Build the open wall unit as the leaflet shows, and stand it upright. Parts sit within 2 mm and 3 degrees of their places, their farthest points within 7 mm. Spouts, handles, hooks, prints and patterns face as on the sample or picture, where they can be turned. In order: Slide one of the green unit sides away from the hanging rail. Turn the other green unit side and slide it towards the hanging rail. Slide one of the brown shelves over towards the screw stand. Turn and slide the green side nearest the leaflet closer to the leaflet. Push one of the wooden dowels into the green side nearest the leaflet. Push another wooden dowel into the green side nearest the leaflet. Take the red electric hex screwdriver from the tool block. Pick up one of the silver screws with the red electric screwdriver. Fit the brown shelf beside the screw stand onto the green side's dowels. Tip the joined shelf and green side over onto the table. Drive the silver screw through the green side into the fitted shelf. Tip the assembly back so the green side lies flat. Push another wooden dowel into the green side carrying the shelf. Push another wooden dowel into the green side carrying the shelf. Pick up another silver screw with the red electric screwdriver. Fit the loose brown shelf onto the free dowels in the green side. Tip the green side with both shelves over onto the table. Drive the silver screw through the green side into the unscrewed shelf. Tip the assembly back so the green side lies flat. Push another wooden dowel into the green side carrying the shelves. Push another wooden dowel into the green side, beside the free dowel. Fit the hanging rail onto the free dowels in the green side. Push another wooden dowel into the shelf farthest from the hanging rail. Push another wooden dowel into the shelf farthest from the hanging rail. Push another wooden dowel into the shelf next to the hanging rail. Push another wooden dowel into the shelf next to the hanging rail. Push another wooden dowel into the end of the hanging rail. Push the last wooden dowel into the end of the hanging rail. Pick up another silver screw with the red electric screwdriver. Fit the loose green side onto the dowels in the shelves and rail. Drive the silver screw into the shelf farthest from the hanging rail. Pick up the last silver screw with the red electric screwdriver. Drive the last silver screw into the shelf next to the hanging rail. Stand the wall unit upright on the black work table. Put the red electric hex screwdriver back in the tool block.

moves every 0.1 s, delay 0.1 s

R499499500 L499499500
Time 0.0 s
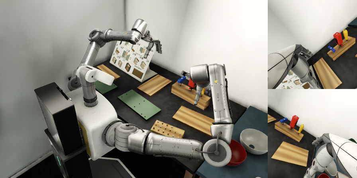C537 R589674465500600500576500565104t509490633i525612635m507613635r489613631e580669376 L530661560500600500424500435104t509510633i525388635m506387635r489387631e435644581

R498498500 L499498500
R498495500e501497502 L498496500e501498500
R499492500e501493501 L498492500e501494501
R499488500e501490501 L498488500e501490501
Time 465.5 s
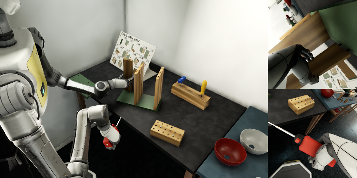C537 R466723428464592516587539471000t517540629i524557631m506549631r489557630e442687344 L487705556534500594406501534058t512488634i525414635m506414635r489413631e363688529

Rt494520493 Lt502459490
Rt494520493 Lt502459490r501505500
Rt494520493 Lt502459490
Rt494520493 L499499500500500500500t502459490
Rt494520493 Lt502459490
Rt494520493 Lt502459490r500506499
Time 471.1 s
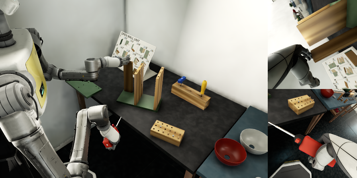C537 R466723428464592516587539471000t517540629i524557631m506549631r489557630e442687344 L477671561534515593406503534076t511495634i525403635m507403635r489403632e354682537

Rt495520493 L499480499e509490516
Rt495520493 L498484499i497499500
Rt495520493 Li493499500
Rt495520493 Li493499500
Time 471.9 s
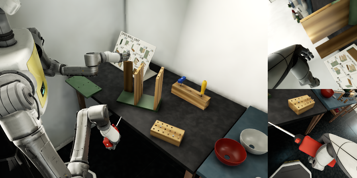C537 R466723429464592516587539471000t517540629i524557631m506549631r489557630e442687344 L477663562534515593406500534076t511495634i525403635m507403635r489403632e357679543

Rt495520493 B501495503
Rt495520493 B502485507
Rt495520493 B504473513
Rt495520493 L501497494 B506463518
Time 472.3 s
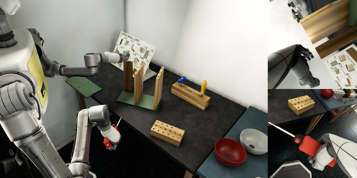C537 R467723427464592515588539472000t517540629i524557631m506549631r489557630e444687342 L476664560532516593405500533076t511495634i525403635m507403635r489403632e357679540

Rt495521493 B507454522
Rt495521493 B508446526
Rt495521493 B510440529
Rt495521492 B511437530
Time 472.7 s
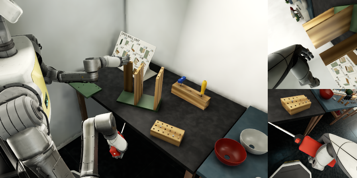C537 R476723414463592513589539479000t517540629i524557631m506549631r489557630e457687329 L476663547525515595403500526076t511495634i525403635m507403635r489403632e359679521

Rt495521492 B511437531
Rt495521492 B510438531
Rt495520493 B510440529
Rt495520493 B509445526
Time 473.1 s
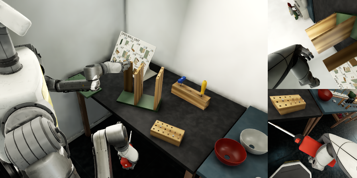C537 R490723398461592509591539487000t517541629i524557631m506549631r489557630e479687313 L477663531516515597401499517076t511495634i525403635m507403635r489403632e362679494

Rt495520493 B507452523
Rt495520493 B506461519
Rt495520493i498488496 B505471514
Rt495520493 B503483509
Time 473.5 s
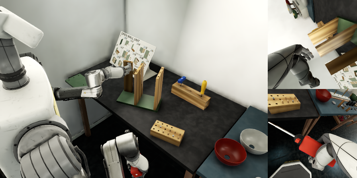C537 R500723388461592507592540493000t517540629i524557632m506549631r489557630e496687301 L478663519510515598401499510076t511495634i525403635m507403635r489403632e366679474

Rt495520493
Rt495520493
Rt495520493
R499499499500500499500t495520493
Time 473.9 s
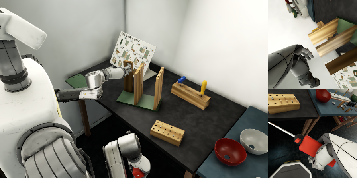C537 R501723388461592506592539494000t517540629i525558632m506549631r489557630e500687299 L478663519509515598400500509076t511495634i525403635m507403635r489403632e367679470

R501499498t495520493
Rt495520493
Rt495520493
Rt495520493i497487495
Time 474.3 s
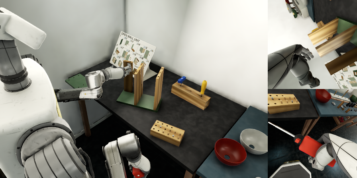C537 R501723387461592506592539494000t517540629i525558632m506549631r489557630e500687299 L478663519509515598400499509076t511495634i525403635m507403635r489403632e367679470

Rt495520493
Rt495520493
Rt495520493i499486494
Rt495520493 Lt500501501i499497501m499508498r499502500
Rt495520493i499487495 Lt499506501i496492501m499529488r499520495
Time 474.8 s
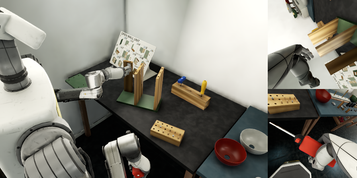C537 R501723387461592506592539494000t517540629i523558632m506549631r489557630e500687299 L478663519509515598400500509076t511495634i525403635m507403635r489403632e367679470

Rt495520493i499488496 Lt498511500i493488499m499542468r499547474
Rt495520493 Lt498512499i493489498m501537457r500546454
Rt494520493 Lm501519464r502527454
Rt494520493 Lm501506479r501507469
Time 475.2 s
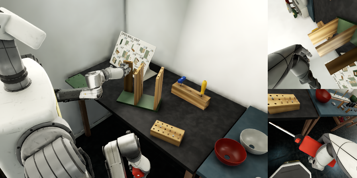C537 R501723388461592506592539494000t517540629i523558632m506549631r489557630e500687299 L478663519509515598400500509071t509506634i518390635m505447603r488450604e367679470

Rt494520493 Lt500501500m500501491
Rt494520493 Lm500500496r500500494
Rt494520493 L500500498t501496501i500502501
Rt494520493 L504503493497501500500t501493501i500505501
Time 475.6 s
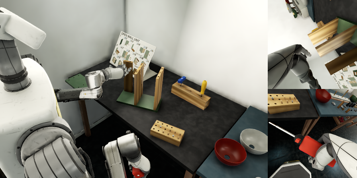C537 R501723387461592506592539494000t517540629i523558632m506549631r489557630e500687299 L478663519509515598400500509073t509510633i517388634m506453581r489456572e367679470

Rt494520493 L509506488493501499500t502490500i500508501
Rt494520493 L515510483490501499500t502490500i500509500
Rt494520493 L520514478487502499500t502491500i500510500
Rt494520493 L523517474485503499500t502491500i500510500
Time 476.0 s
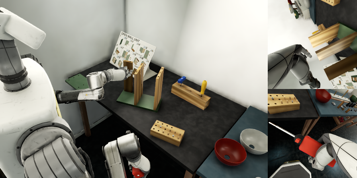C537 R501723387462592506592539494000t517540629i523558632m506549631r489557630e500687299 L482667515510524596401501510057t511499634i517397636m507453581r489456572e372681469

Rt494520493 L524519472483503499500t502490500i500510500
Rt494520493 L525520472482502499500t502489500i500510500
Rt494520493 L525520472482502499500t502490500i500510500
Rt494520493 L526519472482502500500t501491500i499510500
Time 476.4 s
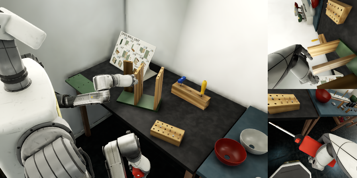C537 R501723387462592506592539494000t517540629i523558632m506549631r489557630e500687299 L493677503514547587401506513038t513486634i517410635m507453581r489456572e383686465

Rt494520493 L526520472482501500500t501492500i499511500
Rt494520493 L525521472483501500500t501493500i500511500
Rt494520493 L525520473483500500500t501493500i500511500
Rt494520493 L525520473482500501500t501492500i500506500
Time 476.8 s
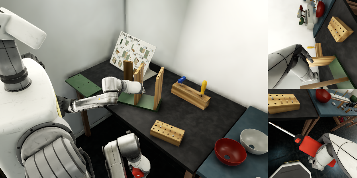C537 R501723387461592506592539494000t517540629i523558632m506549631r489557630e500687299 L505687491516568572401510512021t514476634i516424636m507453580r489456572e395690459

Rt494520493 L526519473482500502500t501491500i500506500
Rt494520493 L526520474482499502500t500497499i501506499
Rt494520493 L526521474483498502500t501486496i503519495m500500497r500500497
Rt494520493 L526520474483498502500t500500501i500501500m500499500r501500500
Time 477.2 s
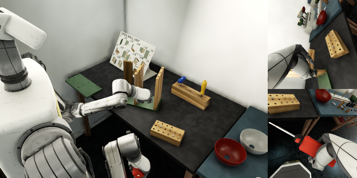C537 R501723387462592506592539494000t517540629i523558632m506549631r489557630e500687299 L517697478513585551401510508008t516467634i517433636m507453580r489456572e408692452

Rt494520493 L526520473483498503500t499500500i500501500e526495498
Rt494520493 L526521473483498504500t500489496i501509496m500500499r500500499e524491509
Rt494520493 L525521475483498504500t500501501i499496501m500501500r499500500e523490512
Rt494520493 L524520477484498503500t499504502r500500501e522490510
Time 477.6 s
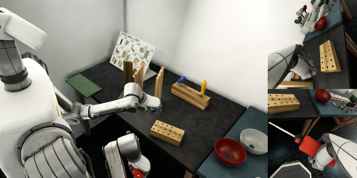C537 R501723387461592506592539494000t517540629i523558632m506549631r489557630e499687299 L529707466507596528400507502000t517461632i518442633m507452580r490456571e419690450

Rt494520493 L521517480486497503500m500500501e520490509
Rt494520493 L516513484489498502500e516492504
Rt494520493 L511509488492499501500e512496499
Rt494520493 L507506491495499501500e509497500
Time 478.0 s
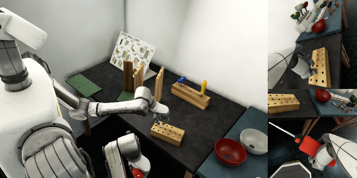C537 R501723387461592506592539494000t517540629i523558632m506549631r489557630e499687299 L539716456502600507400502498004t516464634i517435635m507453580r490456572e428686453

Rt494520493 L505504494496499501500e507496505
Rt494520493 L503502497e504495507
Rt494520493 L502501498498500500500e502495507
Rt494520493 Le502497504
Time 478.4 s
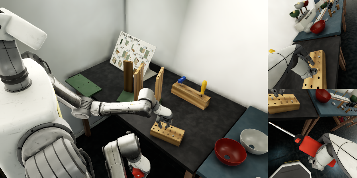C537 R501723387461592506592539494000t517540629i523558632m506549631r489557630e499687299 L542718453500600501400500497004t516465634i517435635m507453580r490456572e431685455

Rt494520493
Rt494520493
Rt494520493
Rt494520493
Rt494520493
Rt494520493 L498500501
Rt494520493
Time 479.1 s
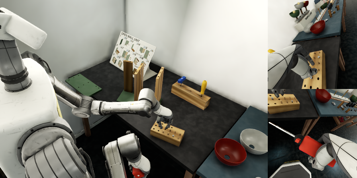C537 R501723387461592506592539494000t517540629i523558632m506549631r489557630e499687299 L542718453500600500400500497004t516465634i517435635m507453580r490456572e431684456

Rt494520493
Rt494520493
Rt494520493
Rt493520493
Rt493520493 L499503500
Rt493520493 L500511501
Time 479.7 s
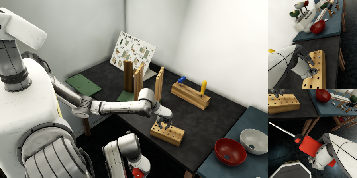C537 R501723387461592506592539494000t517540629i523558632m506549631r489557630e499687299 L542719453500600500400500497004t516465634i517435635m507453580r490456572e431684456

Rt493520493 L500515500
Rt493520493 L500513500
Rt493520493 L499509500
Rt493520493 L498507499
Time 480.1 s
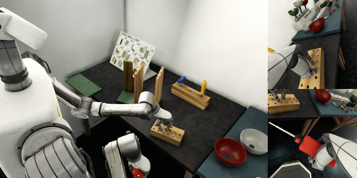C537 R501723387461592506592539494000t517540629i523558632m506549631r489557630e499687299 L542725454500600500400500497004t516465634i517435635m507453580r490456572e430685455

Rt493520493 L499505499
Rt493520493
Rt493520493 L499501500
Rt493520493
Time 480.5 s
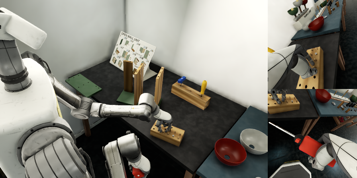C537 R501723387461592506592539494000t517540629i523558632m506549631r489557630e499687299 L542727453500600500400500497004t516465634i517435635m507453580r490456572e430685454

Rt493520493
Rt493520493 Li500499500
Rt493520493
Rt493520493 Lt500499500
Rt493520493 Lt501495500i500503500
Rt493520493 L499499499i500504500
Rt493520493 Lt500499500i500501500
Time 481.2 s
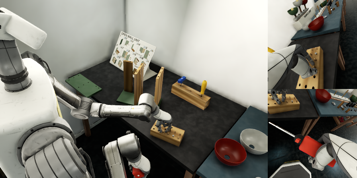C537 R501723387461592506592539494000t517540629i523558632m506549631r489557630e499687299 L542727454500600500400500497003t516463634i517435635m507453580r490456572e430685454

Rt493520493i499486494 L500500499t501496499i501504499m500500498r500500498
Rt493520493 Lt501495499m500500497r500500497
Rt493520493i498488495 L499500500m500500496r500500497
Rt493520493i497490497 Lt500496499i500503499m500500497r500500497
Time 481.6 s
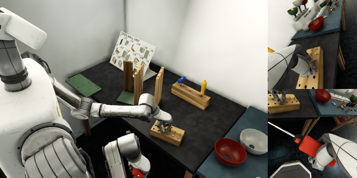C537 R501723387461592506592539494000t517540629i525556631m506549631r489557630e499687299 L542727453500600500400500497000t517460634i518439635m507453578r490456570e430685454

Rt493520493 Lm500500497r500500497
Rt493520493i498488496 L499499500r500499498
Rt493520493 L499498500
Rt493520493i498486494 L499495500
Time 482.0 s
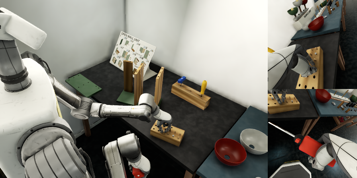C537 R501723387461592506592539494000t517540629i524558632m506549631r489558630e499687299 L542727453500600500400500497000t517459634i517439635m507452575r490456566e430685454

Rt493520493 L499492499
Rt493520493i497487495 L499493499
Rt493520493i497489496
Rt493520493
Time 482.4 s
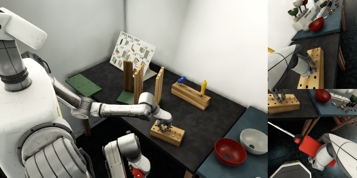C537 R501723387461592506592539494000t517540629i525557631m506549631r489558630e499687299 L542725453500600500400500497000t517459634i517439635m507453574r490455566e430685454

Rt493520493i498487495
Rt493520493
Rt493520493 L499493500
Rt493520493 L499485500
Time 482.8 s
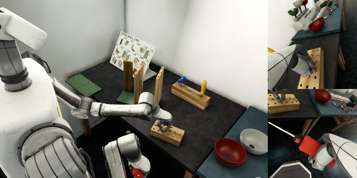C537 R501723387461592506592539494000t517540629i524557632m506549631r489558630e499687299 L542725453500600500400500497000t517459634i517439635m507453574r490455566e430685454

Rt493520493 L499476502500499500500
Rt493520493 L499466506
Rt493520493 L498461515500499500500
Rt493520493 L497460524500499500500
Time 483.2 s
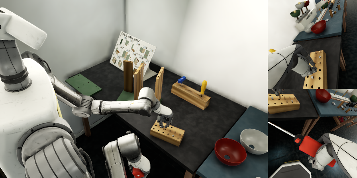C537 R501723387461592506592539494000t517540629i524557632m506549631r489558630e499687299 L542713455500600500400500496000t517459634i517439635m507453574r490455566e432682459

Rt493520493 L496460530500499500500
Rt493520493 L496460532500498500500
Rt493520493 L496461531
Rt493520493 L497461531500499500500
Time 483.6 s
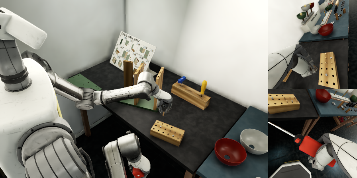C537 R501723387461592506592539494000t517540629i524557632m506549631r489558630e499687299 L541698467500600500400500494000t517459634i517439635m507453574r490455566e433678466

Rt493520493 L499461533500498500500
Rt493520493 L501462534500498500500
Rt493520493 L504464535500498500500
Rt494520493 L507466536500498501500
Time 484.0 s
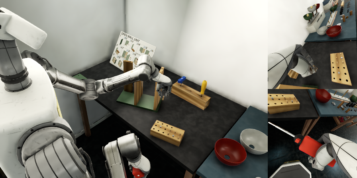C537 R501723387461592506592539494000t517540629i524557632m506549631r489558630e499687299 L540682481501600500400501491000t517459634i517439635m507453574r490455566e437669475

Rt494520493 L509469537500498500500
Rt494520493 L509472540500497500500
Rt494520493 L507477542501497500500
Rt494520493 L504481545501497499500
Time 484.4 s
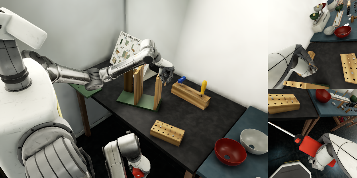C537 R501723387461592506592539494000t517540629i524557632m506549631r489558630e499687299 L544669498500600499401500488000t517459634i517439635m507453574r490455566e442658483

Rt494520493 L499488547
Rt494520493 L496493548500498499500
Rt494520493 L494496544501497500500
Rt494520493 L495498537
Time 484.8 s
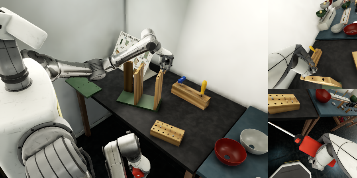C537 R501723387461592506592539494000t517540629i524557632m506549631r489558630e499687299 L545663519500600499401500485000t517459634i517439635m507453574r490455566e444648490

Rt494520493 L495499528
Rt494520493 L496499520501499499500
Rt494520493 L497499513
Rt494520493 L498498509500499500500
